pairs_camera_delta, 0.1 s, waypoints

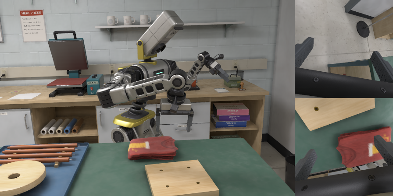R 101 119 1040, -4 90 44, -100 -1 -7, 110. L 500 -125 1665, 64 70 -33, -30 -17 -94, 110. Base. Camera 553, -3 -97 -25

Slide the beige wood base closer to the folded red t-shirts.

R: position x=-18 y=+33 z=-37 rotation rx=-6.9 ry=+17.0 rz=+13.2 | L: position x=+0 y=+1 z=+0 | base forward=+0 left=+0 turn_left=+0.0
